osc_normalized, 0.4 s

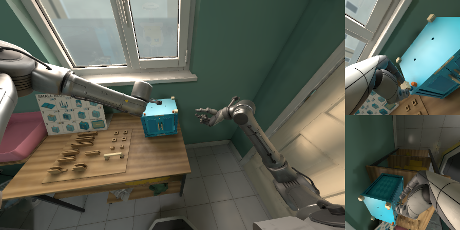R 614 -215 255, 56 83 -3, -2 -3 -100, 7, tips 16 33 134, 17 68 136, 7 47 80, -11 43 71. L 683 115 247, 2 31 -95, -100 -1 -3, 7, tips 16 -35 134, 17 -67 135, 7 -49 68, -11 -46 60. Base. Head -7 42. Camera 139 -11 696, 73 -9 -68, -12 -99 0

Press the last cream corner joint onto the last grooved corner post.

[0.000, 0.000, 0.000, 0.000, 0.000, 0.000, 0.85, 0.000, 0.000, 0.000, 0.000, 0.000, 0.000, 0.000, 0.000, 0.000, 0.000, 0.000, 0.000, -0.004, -0.002, -0.066, 0.000, 0.000, 0.000, 1.00, 0.000, 0.000, 0.000, 0.000, 0.000, 0.000, 0.000, 0.000, 0.000, 0.000, 0.000, 0.000, 0.000, 0.000, 0.000, 0.000, 0.000]
